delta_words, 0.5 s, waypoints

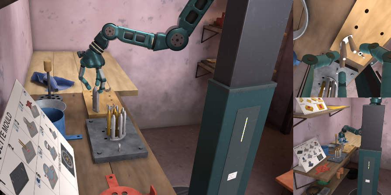R -196 411 1052, 0 100 0, 95 0 31, 57, tips 0 -15 152, 41 24 152, -41 24 152. Base. Camera 539, 3 39 92, 100 -8 0

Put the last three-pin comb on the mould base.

R down 19 near 1 tipaway 0 close 11t500507500i499499500m505497501 B500500500
